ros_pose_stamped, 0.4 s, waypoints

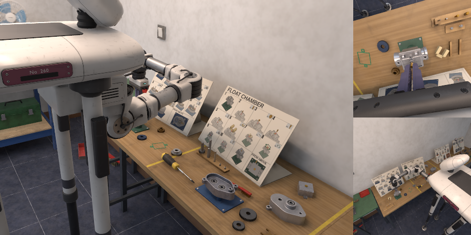R 571 404 152, 0 -1 -100, 0 100 -1, 5. Base. Camera -163 -848 753, 56 71 -43, 80 -60 6
pose: {position: {x: 0.5711, y: 0.4035, z: 0.1525}, orientation: {x: 0.000, y: 1.000, z: -0.003, w: 0.002}}
gripper: {position: 0.0050}
base: {forward: 0.0000, left: 0.0000, turn_left: 0.000}

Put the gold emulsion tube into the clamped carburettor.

pose: {position: {x: 0.5708, y: 0.4035, z: 0.1425}, orientation: {x: -0.003, y: 1.000, z: -0.005, w: 0.000}}
gripper: {position: 0.0054}
base: {forward: 0.0001, left: -0.0001, turn_left: -0.001}
